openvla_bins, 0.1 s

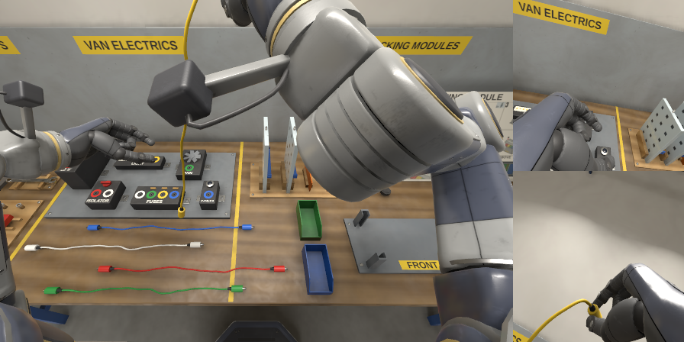R -32 -205 242, -39 -41 83, -6 -88 -47, 3, tips 15 36 125, 15 61 126, 7 45 63, -10 43 56, -22 41 51. L -222 -44 444, 71 27 65, 32 70 -64, 21, tips 15 -21 124, 15 -72 125, 6 -44 74, -10 -40 66, -21 -39 60. Base. Head 0 49. Camera 614, 0 -66 -75

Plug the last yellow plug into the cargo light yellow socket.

128 128 128 128 128 128 0 128 128 128 128 128 128 128 128 128 128 128 128 128 128 128 127 128 128 128 128 128 57 128 128 128 128 128 128 128 128 128 128 128 128 128 128 128 120 152 128 128 128
